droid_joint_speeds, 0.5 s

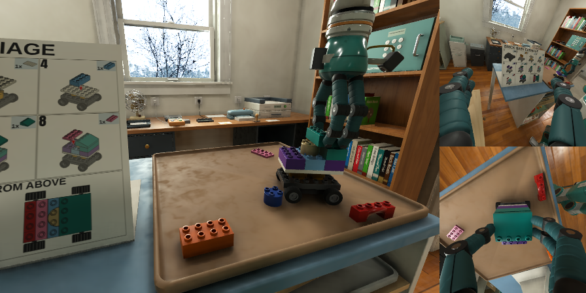R joints 66 123 -66 128 -72 70 73, 281 -441 1004, 4 2 -100, -64 77 -1, 58, tips 0 -37 145, 12 38 146, -12 38 147. L joints 18 63 43 88 -59 88 -121, 421 456 1198, 58 -79 -19, -76 -61 22, 126, tips 0 75 145, 12 -74 147, -12 -74 147. Torso joints 481. Base. Head -45 17. Camera 174 -66 1081, 67 -68 -29, -71 -70 0

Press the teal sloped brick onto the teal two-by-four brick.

[-0.04, -0.01, -0.07, -0.03, 0.03, -0.11, -0.08, 0.66, 0.000, 0.000, 0.000, 0.000, 0.000, 0.000, 0.000, 0.000, 0.000, 0.00, 0.00, 0.00, 0.01, 0.00, 0.00, 0.00, 0.00, 0.000, 0.000, 0.000, 0.000, 0.000, 0.000, 0.000, 0.000, 0.000, -0.001, 0.000, 0.000, 0.000, 0.00, 0.00]
